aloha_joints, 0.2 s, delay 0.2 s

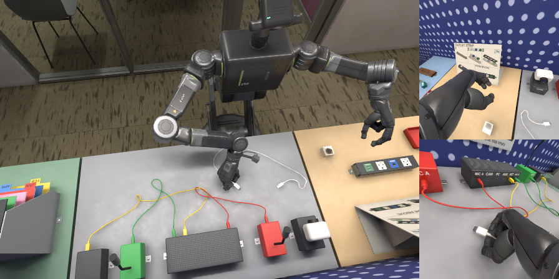R joints 89 37 -107 119 -144 91 -34, 482 -146 816, 26 22 -94, 66 -75 1, 8, tips 18 30 106, 18 63 108, 6 43 74, -10 40 66, -22 39 60. L joints 90 64 -43 121 -111 106 -88, 456 300 1135, 28 -33 -90, -77 -64 0, 23, tips 17 -47 122, 21 -85 126, 3 -85 125, -9 -33 67, -19 -34 60. Torso joints 241. Base. Camera 747 -310 1851, -44 8 -90, 14 99 2
[1.569, 1.120, -0.747, 2.116, -1.935, 1.853, -1.538, 0.24, 0.017, -0.047, 0.122, 0.021, -0.085, 0.126, 0.003, -0.085, 0.125, -0.009, -0.033, 0.067, -0.019, -0.034, 0.060, 1.546, 0.654, -1.872, 2.082, -2.519, 1.581, -0.594, 0.09, 0.018, 0.030, 0.106, 0.018, 0.063, 0.108, 0.006, 0.043, 0.074, -0.010, 0.040, 0.066, -0.022, 0.039, 0.060, 0.241, 0.000, 0.000, 0.000]

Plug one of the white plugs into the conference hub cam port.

[1.569, 1.120, -0.747, 2.116, -1.935, 1.853, -1.538, 0.24, 0.017, -0.047, 0.122, 0.021, -0.085, 0.127, 0.003, -0.086, 0.125, -0.009, -0.033, 0.067, -0.019, -0.034, 0.061, 1.546, 0.653, -1.872, 2.082, -2.519, 1.581, -0.594, 0.01, 0.018, 0.035, 0.106, 0.018, 0.058, 0.108, 0.006, 0.043, 0.074, -0.010, 0.039, 0.066, -0.021, 0.039, 0.060, 0.241, 0.000, 0.000, 0.000]
